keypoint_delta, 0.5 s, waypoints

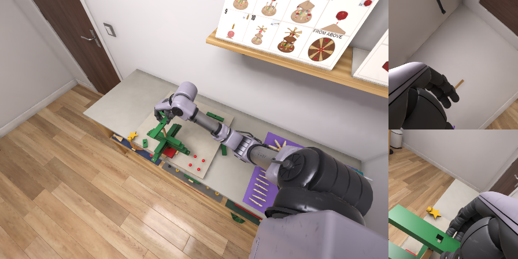R -147 611 439, -9 99 -13, -89 -2 46, 20, tips 15 29 124, 22 64 125, 5 64 125, -12 43 56, -28 41 51. L -422 550 -168, -64 72 27, 57 67 -47, 42, tips 15 -18 124, 23 -76 125, 5 -75 125, -13 -76 122, -34 -76 109. Base. Head -60 58. Camera 894, 0 84 54, 100 0 0

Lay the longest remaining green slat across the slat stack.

R499531498490500510517502495t503530488i499485495m500486494r500500500l500500500 L500500500498497502503504498t500500500i500500500m500501500r500500500l500500500 B500500500
